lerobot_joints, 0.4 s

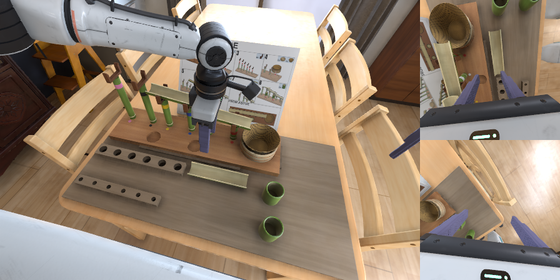R joints 124 71 -112 114 104 -95 88, 389 -343 972, 0 0 -100, -72 -70 0, 128. L joints 103 25 -110 96 99 -77 -22, 462 104 865, 1 5 -100, -100 1 -1, 62. Torso joints 317. Base. Head 14 52. Camera 143 18 1279, 60 15 -79, 24 -97 0
{"right_j1.pos": 123.8, "right_j2.pos": 70.8, "right_j3.pos": -112.3, "right_j4.pos": 114.4, "right_j5.pos": 103.7, "right_j6.pos": -94.5, "right_j7.pos": 87.7, "right_grip.pos": 100, "left_j1.pos": 102.7, "left_j2.pos": 24.8, "left_j3.pos": -109.6, "left_j4.pos": 96.3, "left_j5.pos": 99.0, "left_j6.pos": -77.3, "left_j7.pos": -22.2, "left_grip.pos": 49, "t1.pos": 317.0, "forward.pos": 0.0, "left.pos": 0.0, "turn_left.pos": 0.0, "pan.pos": 14.1, "tilt.pos": 52.0}

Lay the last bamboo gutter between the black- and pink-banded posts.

{"right_j1.pos": 123.2, "right_j2.pos": 71.1, "right_j3.pos": -112.7, "right_j4.pos": 114.8, "right_j5.pos": 103.0, "right_j6.pos": -93.7, "right_j7.pos": 87.8, "right_grip.pos": 100, "left_j1.pos": 95.5, "left_j2.pos": 20.3, "left_j3.pos": -112.5, "left_j4.pos": 99.6, "left_j5.pos": 91.8, "left_j6.pos": -69.4, "left_j7.pos": -12.7, "left_grip.pos": 49, "t1.pos": 323.4, "forward.pos": -0.1, "left.pos": 0.0, "turn_left.pos": 0.0, "pan.pos": 14.2, "tilt.pos": 51.8}
